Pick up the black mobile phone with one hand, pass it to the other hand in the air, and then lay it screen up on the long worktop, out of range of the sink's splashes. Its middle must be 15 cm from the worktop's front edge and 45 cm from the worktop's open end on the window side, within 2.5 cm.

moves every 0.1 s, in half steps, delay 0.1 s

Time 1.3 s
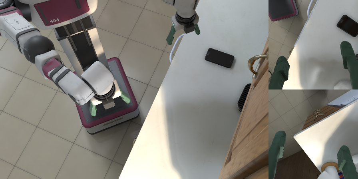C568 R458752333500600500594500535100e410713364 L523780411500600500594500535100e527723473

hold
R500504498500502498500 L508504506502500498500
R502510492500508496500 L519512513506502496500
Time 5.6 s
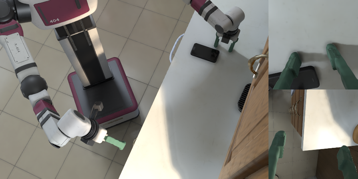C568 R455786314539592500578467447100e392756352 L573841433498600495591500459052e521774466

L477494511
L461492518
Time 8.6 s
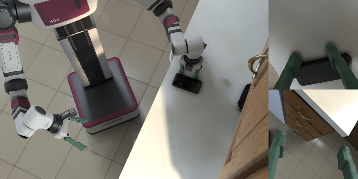C568 R425813326562577490502485401100e357795372 L530841398497600492592500462052e504795458

R502520500514528489500 L448500420498496502500
R504518500512526489500 L450500418498496502500
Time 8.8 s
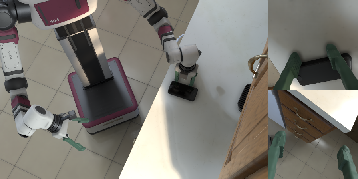C568 R425815326564575487491491401100e356797375 L525841389497600491593500463052e499799449

R508516498510522492500 L452500420498496500500
R508512498508516494500 L450500420498496500500
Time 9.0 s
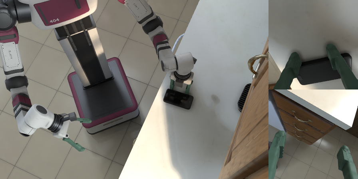C568 R426817326566574484481496402100e355799377 L519841380496599490594500465052e494801440

R504508498506512496500 L450500420496496500500
R502504500 L450500418496496500500
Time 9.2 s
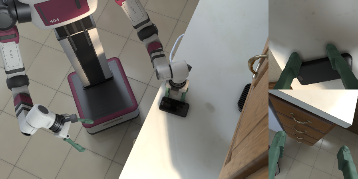C568 R427818325566573482476499403100e356800378 L514841371497599490594500467052e488801431

L454502418496496500500
R500500500500500500500 L456500424498496502500
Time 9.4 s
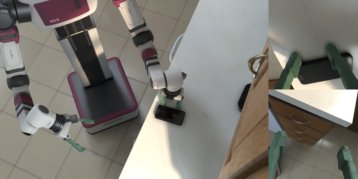C568 R427818325566573482474500403100e356800379 L509841363497599489595500468052e483799423

L461500430498494502500
L467500438
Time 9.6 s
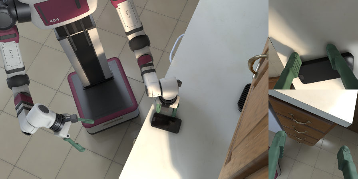C568 R427818325566573482474500404100e356800379 L504841354496599488595500470052e480797416

R500500498 L471500447498496500500
L478500457496496500500
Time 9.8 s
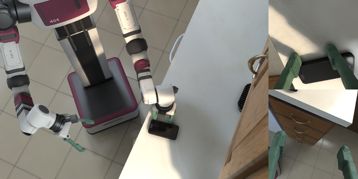C568 R427818325566573482474500404100e356800379 L501841348496599488596500471052e477793410

L482500465
L487500473
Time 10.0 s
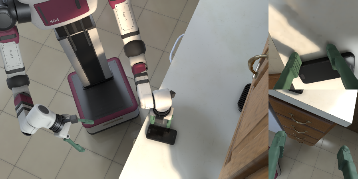C568 R427818325566573482474500404100e356800379 L498841343496599487596500473052e475791407

L491500482498498500500
L498496494
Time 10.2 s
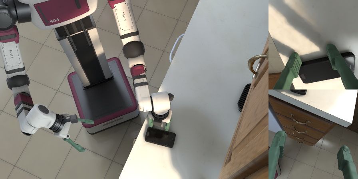C568 R427818325566573482474500404100e356800379 L497841340496599487596500473052e475789404

L504486506498500500540
L513476517496500498540
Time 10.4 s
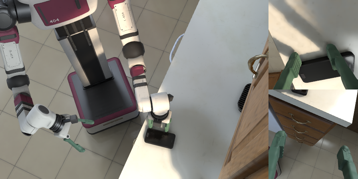C568 R427818325566573482474500403100e356800379 L497840340496599486596500474052e474789404

L523470527490498494540
L536462536484498491540
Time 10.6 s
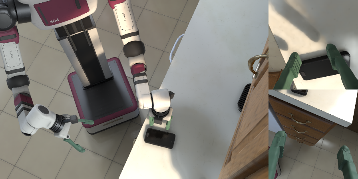C568 R427818325566573482474500403100e356800379 L499837342498599484596498474052e475790406

L548456546480498491540
L557456553478498491540
